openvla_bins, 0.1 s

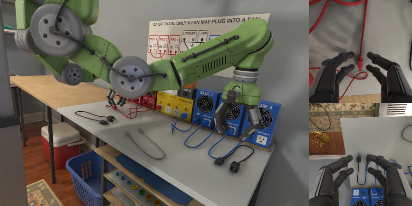R 231 83 514, -3 95 32, -75 -23 61, 36, tips 18 -26 146, 18 26 147, -18 26 147, -18 -26 146. L -230 6 1079, -13 94 30, -76 10 -65, 29, tips 18 22 147, 18 -23 147, -18 -22 147, -18 23 147. Base. Camera 344, 9 -96 -26

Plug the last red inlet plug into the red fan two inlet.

128 128 128 128 128 128 73 128 128 128 128 128 128 128 128 128 128 128 128 128 131 129 128 128 128 59 128 128 128 128 128 128 128 128 128 128 128 128 128 128 128
